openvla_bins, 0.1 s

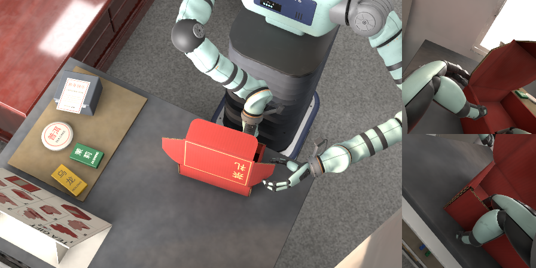R 151 42 1745, 2 39 92, -30 88 -36, 22, tips 13 22 105, 18 56 105, 3 57 105. L 200 107 1612, -91 -21 37, 36 -85 39, 55, tips 13 -7 104, 18 -76 105, 3 -72 105. Base. Camera 2420, 0 -42 -91

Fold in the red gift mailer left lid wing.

128 128 128 128 128 128 76 128 128 128 128 128 128 128 128 128 128 128 128 128 128 127 161 128 128 128 128 129 128 128 128 128 128 128 128
